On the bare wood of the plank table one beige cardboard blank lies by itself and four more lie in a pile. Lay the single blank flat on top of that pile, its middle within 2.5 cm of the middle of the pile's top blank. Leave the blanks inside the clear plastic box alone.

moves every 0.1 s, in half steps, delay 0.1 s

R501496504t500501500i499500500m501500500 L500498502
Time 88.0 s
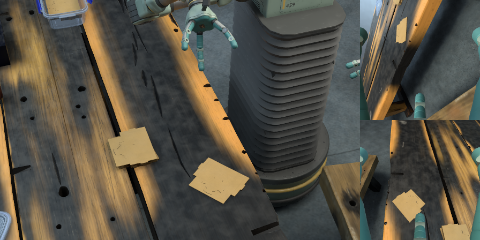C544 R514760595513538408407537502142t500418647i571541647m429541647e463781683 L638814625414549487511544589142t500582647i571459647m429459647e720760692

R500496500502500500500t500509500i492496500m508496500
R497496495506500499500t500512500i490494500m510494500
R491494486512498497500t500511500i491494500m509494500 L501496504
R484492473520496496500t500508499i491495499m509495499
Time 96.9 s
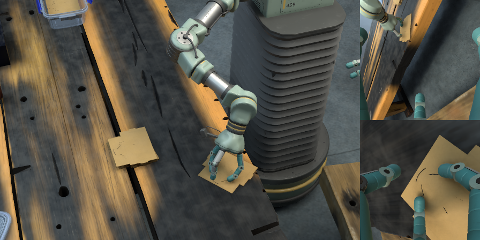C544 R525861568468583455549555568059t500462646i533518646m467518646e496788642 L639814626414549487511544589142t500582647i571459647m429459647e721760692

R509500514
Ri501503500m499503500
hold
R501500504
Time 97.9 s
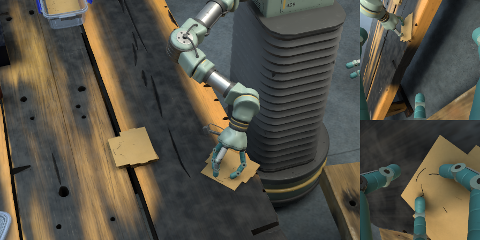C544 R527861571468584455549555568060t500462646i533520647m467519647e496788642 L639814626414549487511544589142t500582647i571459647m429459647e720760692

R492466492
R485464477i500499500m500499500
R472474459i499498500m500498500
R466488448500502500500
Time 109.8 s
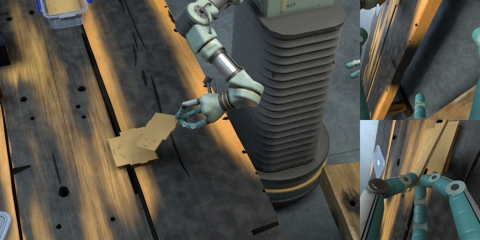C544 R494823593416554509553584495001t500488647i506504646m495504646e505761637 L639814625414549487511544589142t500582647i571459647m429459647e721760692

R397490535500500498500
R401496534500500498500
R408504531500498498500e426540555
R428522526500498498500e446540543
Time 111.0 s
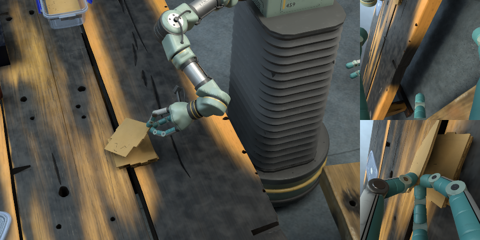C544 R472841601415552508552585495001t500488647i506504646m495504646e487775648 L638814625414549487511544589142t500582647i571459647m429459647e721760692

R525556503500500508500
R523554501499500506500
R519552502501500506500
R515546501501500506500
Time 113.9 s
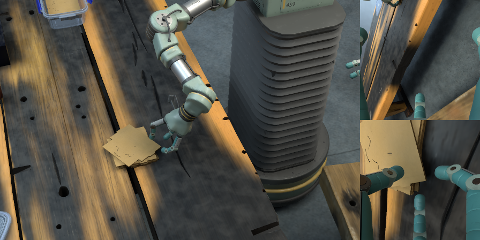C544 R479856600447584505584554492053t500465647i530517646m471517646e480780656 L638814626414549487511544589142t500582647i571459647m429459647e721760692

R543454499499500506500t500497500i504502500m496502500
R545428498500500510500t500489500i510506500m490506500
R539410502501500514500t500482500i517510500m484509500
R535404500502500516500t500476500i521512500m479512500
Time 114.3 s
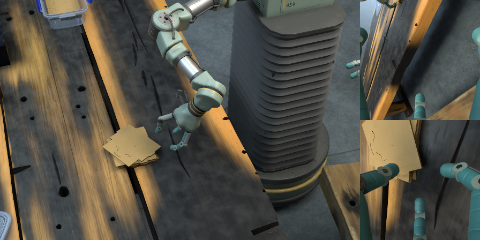C544 R486848599444583505582557492070t500456647i537521647m463521647e482778653 L639815625414549487511543589142t500582647i571459647m429459647e721760692

R531408501502500516500t500474500i523513500m477513500
R525428501501500512500t500473500i524514500m476514500
R518450500500500508500t500484500
R509472502t500493500i509505499m491505499
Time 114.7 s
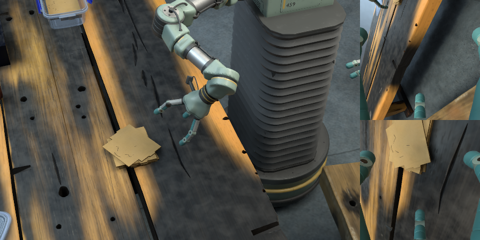C544 R491833599437577505577563493137t500423647i566538647m434538647e485771650 L639814625414549487511544589142t500582647i571459647m429459647e721760692

Rt500496499
Rt500498500
Rt500499500
R502496502
hold
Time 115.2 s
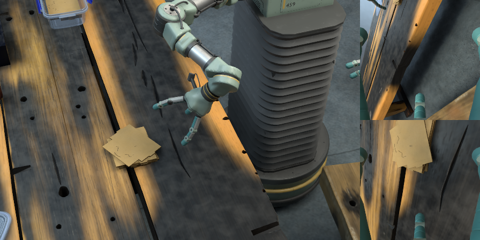C544 R492831599436577505576564493142t500418647i571541647m429541647e486769650 L638814625414549487511544589142t500582647i571459647m429459647e720760692

hold
hold
hold
hold
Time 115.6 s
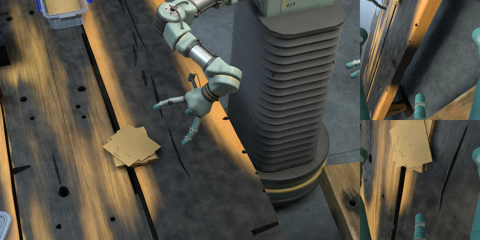C544 R492831599436577505576564493142t500418647i571541647m429541647e486769649 L638814625414549487511544589142t500582647i571459647m429459647e720760692

hold
hold
hold
hold
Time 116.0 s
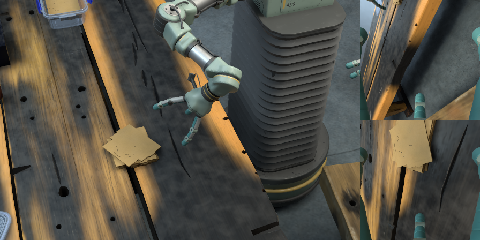C544 R492831599436577505576564493142t500418647i571541647m429541647e486769649 L638814625414549487511544589142t500582647i571459647m429459647e721760692

done
